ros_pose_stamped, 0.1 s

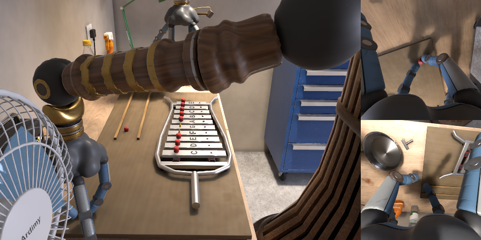R 547 -333 179, 0 0 -100, 65 76 0, 23, tips 0 -21 179, 143 0 160, 0 21 179, -145 0 158. L 751 410 31, 0 0 -100, 90 44 0, 15, tips 0 16 179, 144 0 160, 0 -18 179, -145 0 158. Base. Camera 534 932 499, 1 -90 -44, -100 -1 0
right_pose: {position: {x: 0.5471, y: -0.3327, z: 0.1786}, orientation: {x: -0.345, y: -0.939, z: -0.001, w: 0.002}}
right_gripper: {position: 0.0228}
right_thumb: {thumb_x: 0.0000, thumb_y: -0.0213, thumb_z: 0.1791}
right_index: {index_x: 0.1435, index_y: 0.0000, index_z: 0.1599}
right_middle: {middle_x: -0.0001, middle_y: 0.0211, middle_z: 0.1792}
right_ring: {ring_x: -0.1455, ring_y: 0.0000, ring_z: 0.1578}
left_pose: {position: {x: 0.7512, y: 0.4099, z: 0.0307}, orientation: {x: 0.530, y: 0.848, z: 0.001, w: 0.002}}
left_gripper: {position: 0.0150}
left_thumb: {thumb_x: 0.0000, thumb_y: 0.0164, thumb_z: 0.1794}
left_index: {index_x: 0.1438, index_y: 0.0000, index_z: 0.1596}
left_middle: {middle_x: 0.0003, middle_y: -0.0182, middle_z: 0.1790}
left_ring: {ring_x: -0.1453, ring_y: 0.0000, ring_z: 0.1579}
base: {forward: 0.0000, left: 0.0000, turn_left: 0.000}

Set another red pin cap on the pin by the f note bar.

right_pose: {position: {x: 0.5472, y: -0.3326, z: 0.1786}, orientation: {x: -0.345, y: -0.939, z: 0.000, w: 0.002}}
right_gripper: {position: 0.0232}
right_thumb: {thumb_x: 0.0000, thumb_y: -0.0214, thumb_z: 0.1791}
right_index: {index_x: 0.1473, index_y: 0.0000, index_z: 0.1560}
right_middle: {middle_x: -0.0001, middle_y: 0.0210, middle_z: 0.1792}
right_ring: {ring_x: -0.1451, ring_y: 0.0000, ring_z: 0.1580}
left_pose: {position: {x: 0.7511, y: 0.4098, z: 0.0304}, orientation: {x: 0.530, y: 0.848, z: 0.000, w: 0.002}}
left_gripper: {position: 0.0000}
left_thumb: {thumb_x: 0.0000, thumb_y: 0.0104, thumb_z: 0.1794}
left_index: {index_x: 0.1458, index_y: 0.0000, index_z: 0.1576}
left_middle: {middle_x: 0.0003, middle_y: -0.0132, middle_z: 0.1790}
left_ring: {ring_x: -0.1454, ring_y: 0.0000, ring_z: 0.1577}
